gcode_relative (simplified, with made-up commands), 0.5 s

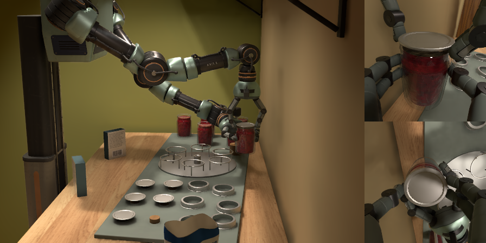R 633 -97 202, -1 -1 -100, -100 2 1, 60, tips 0 -40 145, 12 38 147, -12 38 146. L 631 -95 154, 40 -91 -12, -91 -41 0, 61, tips 0 39 145, 12 -39 146, -12 -39 146. Base. Camera 541 -1708 587, -8 97 -23, 100 8 -1

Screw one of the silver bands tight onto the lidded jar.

T1 G91 G1 X-3.1 Y-13.4 Z16.5 A-0.3 B-0.2 C-4.5 S77.2
T1 M100 (thumb) 0.0 -7.3 0.0
T1 M100 (index) 0.0 8.6 -0.2
T1 M100 (middle) 0.0 8.8 0.0
T2 G91 G1 X0.0 Y0.0 Z0.0 A0.0 B0.0 C0.0 S46.9
